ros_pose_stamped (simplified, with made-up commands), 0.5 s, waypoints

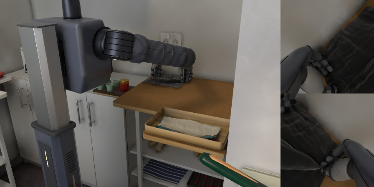R 729 -128 876, 2 0 -100, 95 32 2, 0, tips 14 39 125, 22 52 126, 4 52 126, -12 47 122, -28 49 109. L 728 63 878, 1 0 -100, -100 8 -1, 32, tips 12 -10 124, 21 -56 125, 4 -57 125, -12 -58 122, -28 -59 109. Base. Camera -648 -871 1421, 73 57 -37, 61 -80 -3
right_pose: {position: {x: 0.7292, y: -0.1284, z: 0.8761}, orientation: {x: 0.582, y: 0.813, z: 0.007, w: 0.007}}
right_gripper: {position: 0.0000}
right_thumb: {thumb_x: 0.0144, thumb_y: 0.0393, thumb_z: 0.1249}
right_index: {index_x: 0.0218, index_y: 0.0521, index_z: 0.1260}
right_middle: {middle_x: 0.0045, middle_y: 0.0522, middle_z: 0.1261}
right_ring: {ring_x: -0.0120, ring_y: 0.0474, ring_z: 0.1221}
right_little: {little_x: -0.0276, little_y: 0.0491, little_z: 0.1087}
left_pose: {position: {x: 0.7285, y: 0.0627, z: 0.8777}, orientation: {x: -0.677, y: 0.736, z: -0.003, w: 0.003}}
left_gripper: {position: 0.0321}
left_thumb: {thumb_x: 0.0120, thumb_y: -0.0097, thumb_z: 0.1242}
left_index: {index_x: 0.0213, index_y: -0.0565, index_z: 0.1250}
left_middle: {middle_x: 0.0039, middle_y: -0.0572, middle_z: 0.1250}
left_ring: {ring_x: -0.0124, ring_y: -0.0578, ring_z: 0.1218}
left_little: {little_x: -0.0281, little_y: -0.0592, little_z: 0.1094}
base: {forward: 0.0000, left: 0.0000, turn_left: 0.000}

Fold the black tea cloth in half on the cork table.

right_pose: {position: {x: 0.7297, y: -0.1287, z: 0.8748}, orientation: {x: 0.582, y: 0.813, z: 0.007, w: 0.007}}
right_thumb: {thumb_x: 0.0171, thumb_y: 0.0591, thumb_z: 0.1173}
right_index: {index_x: 0.0205, index_y: 0.0411, index_z: 0.1215}
right_middle: {middle_x: 0.0047, middle_y: 0.0457, middle_z: 0.1229}
right_ring: {ring_x: -0.0120, ring_y: 0.0473, ring_z: 0.1221}
left_pose: {position: {x: 0.7291, y: 0.0609, z: 0.8682}, orientation: {x: -0.677, y: 0.736, z: -0.003, w: 0.003}}
left_thumb: {thumb_x: 0.0122, thumb_y: -0.0098, thumb_z: 0.1242}
left_middle: {middle_x: 0.0039, middle_y: -0.0573, middle_z: 0.1251}
left_ring: {ring_x: -0.0124, ring_y: -0.0577, ring_z: 0.1218}
left_little: {little_x: -0.0280, little_y: -0.0591, little_z: 0.1095}
